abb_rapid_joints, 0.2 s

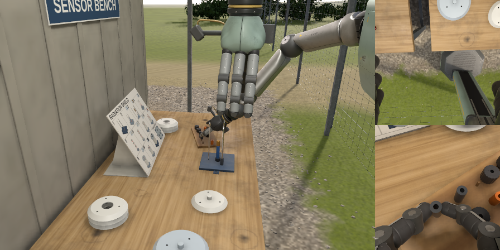R joints 71 47 -129 71 2 -28 -150, 688 -440 51, 73 -16 -67, -17 -98 5, 8, tips 0 -15 145, 23 94 136, 0 10 146, -23 96 135. L joints 156 51 -140 113 -84 36 -134, 448 352 496, 0 0 -100, 0 -100 0, 126, tips 0 76 145, 23 -74 147, 0 -74 147, -23 -74 147. Torso joints 939. Base. Camera 397 915 660, 25 -89 -38, -96 -27 0
T_ROB_R: MoveAbsJ [71.5,46.7,-129.0,70.9,2.3,-28.1,-150.1], vmax, fine, tool0;
T_ROB_R: g_MoveTo 7.5;
T_ROB_R: Set_thumb [0.0,-14.9,144.5];
T_ROB_R: Set_index [23.0,94.0,136.4];
T_ROB_R: Set_middle [0.0,10.4,145.8];
T_ROB_R: Set_ring [-23.0,95.5,135.1];
T_ROB_L: MoveAbsJ [156.4,51.1,-139.9,112.9,-83.8,36.2,-133.7], vmax, fine, tool0;
T_ROB_L: g_MoveTo 126.1;
T_ROB_L: Set_thumb [0.0,75.7,144.9];
T_ROB_L: Set_index [23.0,-74.0,146.6];
T_ROB_L: Set_middle [0.0,-74.0,146.6];
T_ROB_L: Set_ring [-23.0,-74.0,146.6];
Set_torso [938.8];
Set_base [0.0,0.0,0.0];

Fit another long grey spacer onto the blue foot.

T_ROB_R: MoveAbsJ [75.8,50.4,-128.8,78.6,-0.4,-31.2,-151.3], vmax, fine, tool0;
T_ROB_R: g_MoveTo 0.0;
T_ROB_R: Set_thumb [0.0,-3.5,140.0];
T_ROB_R: Set_index [23.0,88.5,139.9];
T_ROB_R: Set_middle [0.0,-7.1,137.8];
T_ROB_R: Set_ring [-23.0,89.4,139.3];
T_ROB_L: MoveAbsJ [156.5,51.2,-139.9,113.0,-83.8,36.2,-133.7], vmax, fine, tool0;
